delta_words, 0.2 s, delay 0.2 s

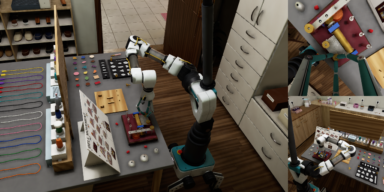R 77 1154 1112, -1 100 -1, -62 0 79, 18, tips 0 -17 200, 8 6 195, -17 9 200. Base. Camera 1228, 4 67 74, 100 -6 0

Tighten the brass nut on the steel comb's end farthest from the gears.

R down 8 tipaway 0 close 18t500523491i480488493m530483486 B500500500
